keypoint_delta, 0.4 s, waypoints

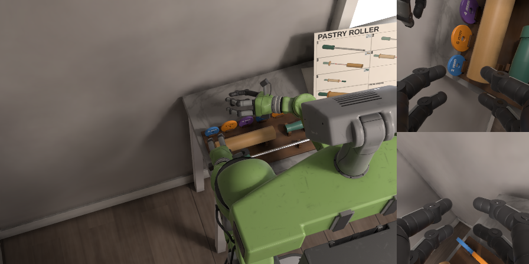R 70 1542 1007, -93 26 25, 35 47 81, 23, tips 18 -19 146, 18 20 147, -18 20 147, -18 -20 147. L 30 1587 852, -3 63 78, 41 72 -56, 39, tips 18 28 146, 18 -28 147, -18 -28 147, -18 28 147. Base. Camera 1710, -3 87 50, 100 3 0

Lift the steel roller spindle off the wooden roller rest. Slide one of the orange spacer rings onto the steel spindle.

R519496530536579411505550436t500500500i500500500m500500500r500500500 L558476503487540431494556462i500500500m500500500r500500500 B500500500
